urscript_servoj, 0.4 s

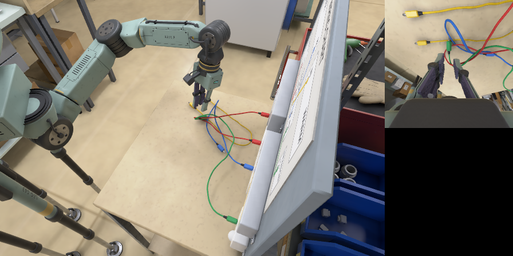R joints -46 107 79 86 -118 -107 -67, 720 -11 95, -18 -7 -98, 35 -94 0, 20. Torso joints 618. Base. Camera 569 -545 716, 12 58 -81, 96 -26 -4
servoj([-0.8068, 1.8748, 1.3736, 1.5031, -2.0528, -1.8602, -1.1661])
rq_move(212)
set_torso([0.618])
set_base([0.000, 0.000, 0.0000])

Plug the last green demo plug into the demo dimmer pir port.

servoj([-0.8213, 1.8072, 1.4100, 1.5703, -1.9952, -1.8036, -1.1849])
set_base([0.000, 0.000, -0.0001])
